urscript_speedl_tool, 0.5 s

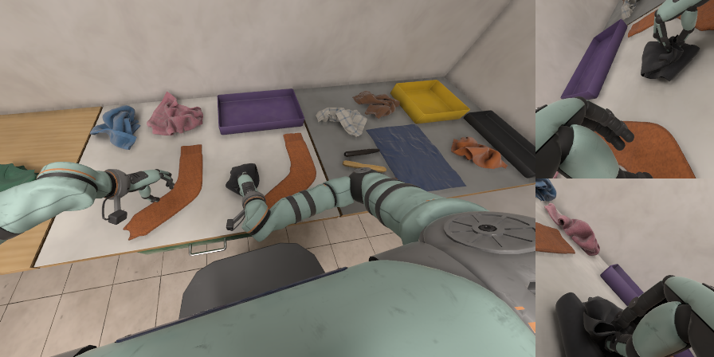R -69 535 291, -14 87 48, -24 -50 83, 1, tips 12 32 104, 18 44 106, 4 47 106. L -288 465 224, 0 100 0, -50 0 -87, 35, tips 13 -15 104, 18 -63 106, 3 -64 105. Base. Head -15 55. Camera 1397, 2 86 51, 100 -2 0

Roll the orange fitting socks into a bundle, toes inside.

speedl(in_tool([0.000, 0.000, 0.000, 0.00, 0.00, 0.00]), a=5) # right
rq_move(126) # right
set_thumb([-0.002, -0.039, 0.005]) # right
set_index([-0.001, 0.033, 0.001]) # right
set_middle([-0.001, 0.022, 0.000]) # right
speedl(in_tool([0.000, 0.000, 0.000, 0.00, 0.00, 0.00]), a=5) # left
rq_move(142) # left
set_thumb([0.000, 0.000, 0.000]) # left
set_index([0.000, 0.000, 0.000]) # left
set_middle([0.000, 0.000, 0.000]) # left
set_base([0.000, 0.000, 0.000])
set_head([0.00, 0.00])
